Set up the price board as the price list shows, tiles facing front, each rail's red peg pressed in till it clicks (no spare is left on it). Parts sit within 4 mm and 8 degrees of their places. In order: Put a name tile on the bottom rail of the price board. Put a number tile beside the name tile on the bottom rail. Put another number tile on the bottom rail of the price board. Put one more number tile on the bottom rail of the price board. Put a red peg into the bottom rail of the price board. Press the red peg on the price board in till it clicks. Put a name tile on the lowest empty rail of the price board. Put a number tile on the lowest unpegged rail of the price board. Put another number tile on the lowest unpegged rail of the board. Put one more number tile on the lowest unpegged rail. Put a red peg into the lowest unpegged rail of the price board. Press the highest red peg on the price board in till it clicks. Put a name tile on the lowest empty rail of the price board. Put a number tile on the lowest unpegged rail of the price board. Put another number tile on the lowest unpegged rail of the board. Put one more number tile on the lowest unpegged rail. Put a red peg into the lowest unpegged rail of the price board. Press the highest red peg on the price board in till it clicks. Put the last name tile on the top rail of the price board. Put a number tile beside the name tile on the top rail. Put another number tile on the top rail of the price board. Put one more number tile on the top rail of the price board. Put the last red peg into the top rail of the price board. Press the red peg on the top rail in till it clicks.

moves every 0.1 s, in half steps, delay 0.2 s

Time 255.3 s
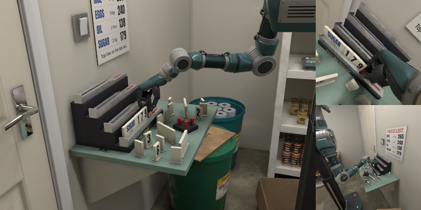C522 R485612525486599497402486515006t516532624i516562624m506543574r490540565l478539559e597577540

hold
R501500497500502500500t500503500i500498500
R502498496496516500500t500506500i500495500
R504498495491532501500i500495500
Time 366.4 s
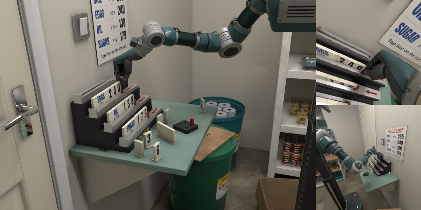C522 R462589533484598492411489544000t515540625i517553625m506544574r490540566l478539560e568560558

R503510498i501493498r500500497l501500497
R508514498t500504499m500500497r500500497
R510518497i500498499m500500498r500501498
R510522497
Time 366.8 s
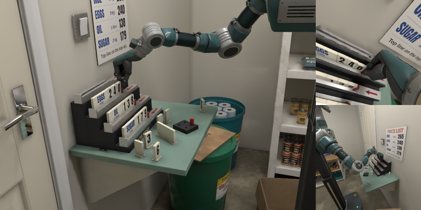C522 R462590533484598493411489544000t515538624i517549625m506544571r490540563l479539557e568560558

R508528498r500501500
Rm500500501r500500501l500500501
Rt501513496i501492497
Rt501512497m500500499r500500499l500501499
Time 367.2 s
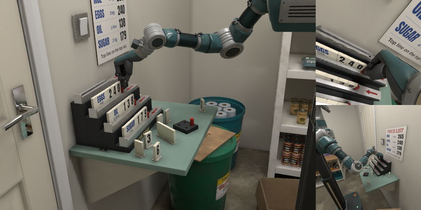C522 R462590533482598493411487544000t514538625i517548624m506544570r490541563l479539557e569561558

Rm500500498r500501498
Rm500500497l500501498
R508530498r500501498l500500498
R508532498
R506534499
R506538499
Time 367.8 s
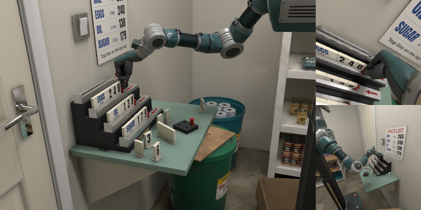C522 R462590533482598493411487544000t514538625i517548624m506544568r490542560l479540554e569561558

R506540499
R506542499m500500499
hold
hold
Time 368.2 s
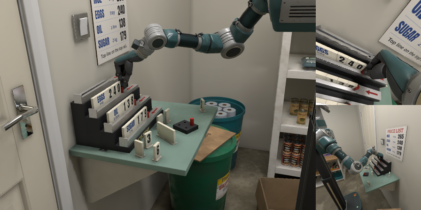C522 R462591533482598493411487544000t514538625i517548624m506544568r490542560l479540554e569561558

hold
R504498495500500496500t501509497i501495498m500500501
R500460496501500497500t501499499i499506501m500500503r499500502l500500502e489486513
R499426494501498502500t501488499i498518501m500500506l500500503e484476519
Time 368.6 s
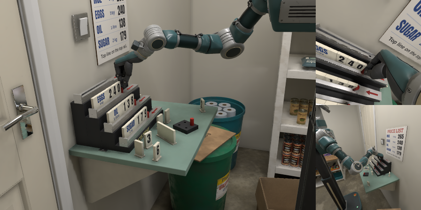C522 R462591533483598493411488544000t514539625i517548625m506544567r490542560l479540554e569561558

R511418487501492502500t501484499i498526502m500500506l500500503
R539460464503472498500i498519500r500500502l500500503
R562508441507452496500t500492500i499510499m500500502r500500502
R577544427508442493500
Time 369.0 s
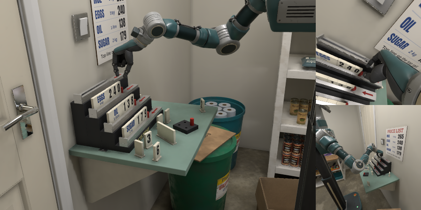C522 R465578531483598492408487537017t515525624i515570626m506544574r490542562l478540557e568557562

R578554424507440496500r500500502
R577562423507440496500l501499501
R577562423508440498500r500499501
R577562423508442498500r500499501
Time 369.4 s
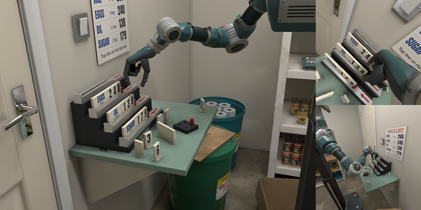C522 R480589516490599493401489496020t515522625i515571625m506544574r490541565l478540559e578557567

R576562425508442498500
R576562428506442499500e514492512
R568562435507448500500e508494509
R547556455505464501500
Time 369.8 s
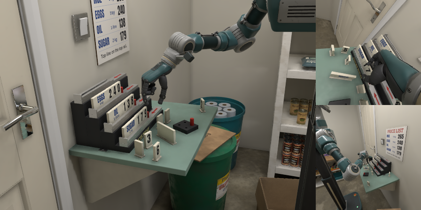C522 R496602501493600495411492455021t515522625i515571625m506543574r490541566l479539560e583557569

R525546476503482501500
R508526490
hold
hold
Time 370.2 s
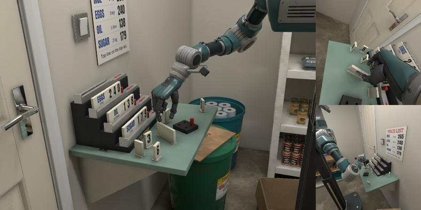C522 R503611495493600497420493441021t515522625i515571625m506543574r490540566l479539560e584558568

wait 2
R500514500t500506500i500495500
R500528500497500499500
R500542500i500495500
R501546502t500505500i500495500
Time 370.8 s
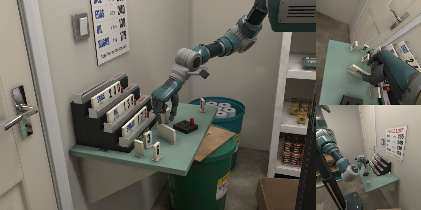C522 R502614495494600496420492441015t515526625i515568625m506543574r490540566l479539560e584558568

R502540499t500505500i500495500
R502528499i501495500
R501514497t500505500i501494500
Rt500505500i501495500
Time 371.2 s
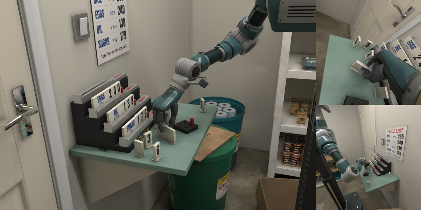C522 R502622496494600495420492441007t515531625i515563626m506543574r490540566l479539560e585560566

Ri500495500
Rt499505500i500495500
Rt499505500i500495500
Rt500503499i500496499
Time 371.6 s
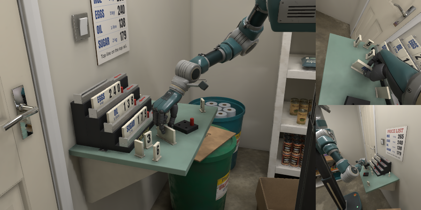C522 R502622496494600495420492441000t515536625i516558626m506543574r490540566l479539560e585560566

Rt501507497i501493497m500500498r500500499l500500498
Rt502511495i502489495m500500497r500500497l501500497
Rt501512496
R501496497t501512496i502489496m500500497r500500497l501501497
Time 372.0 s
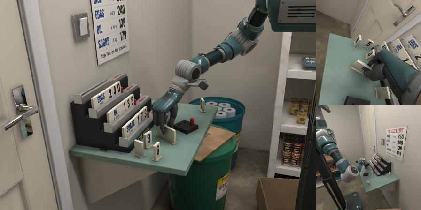C522 R502622496494600495420492441000t515537624i516556625m506544573r490540565l479539558e585560566

R501482497m500500497r500500497
R500462500500502500500m500500497l500500498
R496440512500508500500m500500497r500500497l500500498
R490424530499518503500
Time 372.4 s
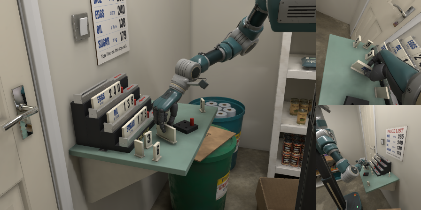C522 R502619496494600495419492441000t515537624i516556625m506544569r490540561l479540555e585559567

R479422555499532503500t502512496m500500497r500501497l500501498
R474426572499542503500
R467432584499548503500m500500497r500501498l500501498
R462434584498548504500
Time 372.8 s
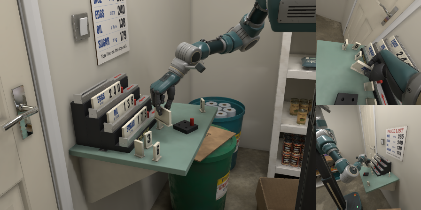C522 R498604506491600496409490459000t515537624i516556625m506544566r490541558l478540553e588556571

R457436583500546504500
R450438580500542504500m500501498r500501499l500501499
R443442579500540504500
R437446578502538503500e463486504
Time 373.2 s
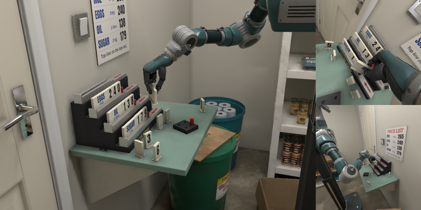C522 R489591524488599498401488490000t515537624i516556625m506544564r490541557l478541551e588554573

R435448577502536503500
R434448576502534503500
R434450576501534502500
R431452572502534503500
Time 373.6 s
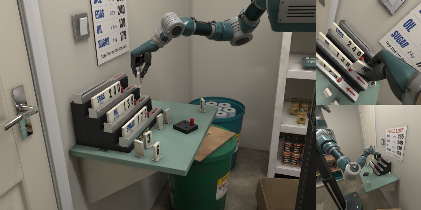C522 R476580540486599502402486516000t515537624i516556625m506545563r490542556l478542551e580552573

R431470556502526503500
R431490537501518502500
R444504520
R460510508
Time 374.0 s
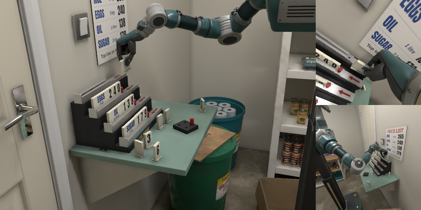C522 R461574553485599505407484534000t515537624i516556625m506545563r490542556l478542551e568550570

R481508500
hold
hold
R502498499501500502500
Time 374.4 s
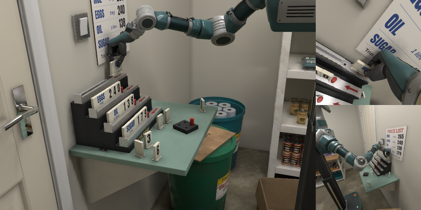C522 R456576554485599505408484535000t515537624i516556625m506545563r490542556l478542551e564550567

hold
R501498497
hold
hold
hold
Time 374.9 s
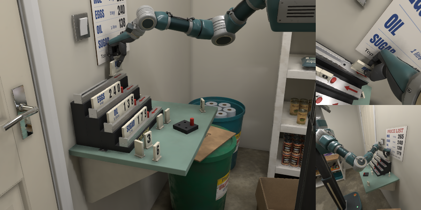C522 R456576555485599505408484535000t515537624i516556625m506545563r490542556l478542551e564550567

R500506496497502495500
R496512493495504489500
R492516484494506487500
R489514474495506489500
R491510473
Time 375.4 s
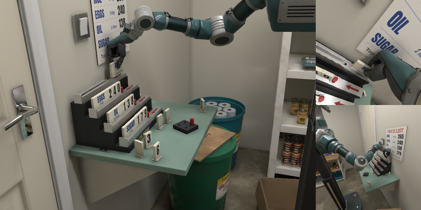C522 R455578553491600503408490537000t515537624i516556625m506545563r490542556l478542551e561550565

R493504481
R498502489
hold
hold
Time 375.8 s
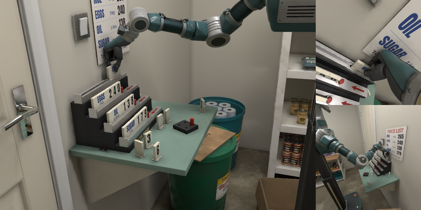C522 R453580550493600502408493539000t515537624i516556625m506545563r490542556l478542551e558550563

Rt502506498i501494498
R502500496t500499500i500499500
Ri500501500
Rt500499500i500502500
Rt500498500i500502500
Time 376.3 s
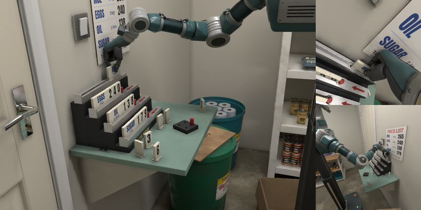C522 R453580550493600502408493539000t515536624i516557626m506545563r490542556l478542551e558550563

Rt500497500i500503500
R502496496t500492500i499509500m500499504r500499502l500499503
R504492495t500489500i499512500r500498506
R505478497t500490500m500499508l501498506
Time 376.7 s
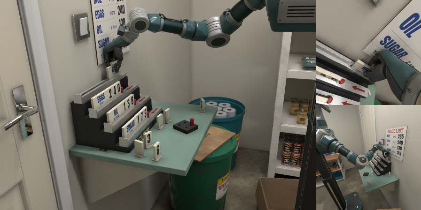C522 R453580549493600502408493539006t515532624i516561626m506545563r490542557l478542551e558550563

R506464499500500500500i499510500m500500505l500499503e496484512
R506454499i499509500m500501504r500500502l500500503
R505456497i499508500m500500502r500500502l500500502
R502468496m500500502r500500502
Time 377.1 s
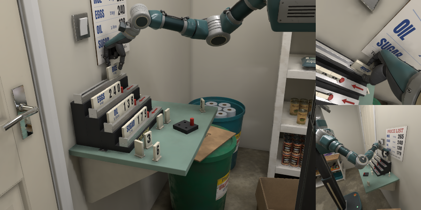C522 R455575549494600502408494539019t515523624i515570625m507544571r490540562l478540556e558548564

Rm500500502r500500502
Rm500500502r500500502l501500501
hold
hold
Rl500499501e497478518
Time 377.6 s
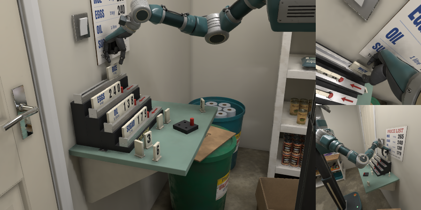C522 R455571549494600502408494539021t515522624i515573625m507544573r490540565l479540559e557547565

Ri499502500e497458534
Re496448540
Ri500501500e496446535
R500494500e495446534
